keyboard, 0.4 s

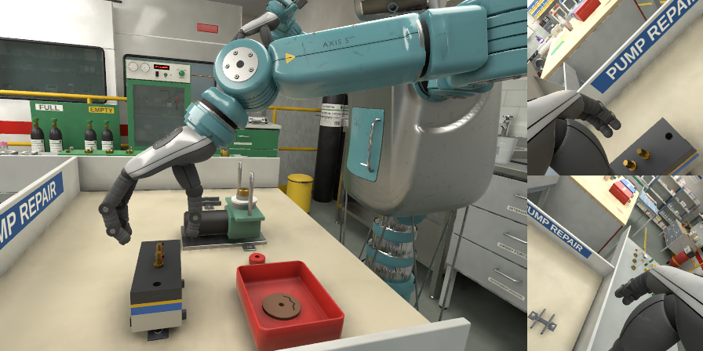R -36 -84 869, 0 100 0, -99 0 -12, 96, tips 15 -12 123, 21 106 124, 4 106 125. L -124 171 374, 0 100 0, 96 0 27, 67, tips 15 -5 124, 24 -88 125, 7 -88 125. Base. Camera 284, 2 24 97, 100 -6 0

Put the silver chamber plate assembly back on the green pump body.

L> f16 w1 x1
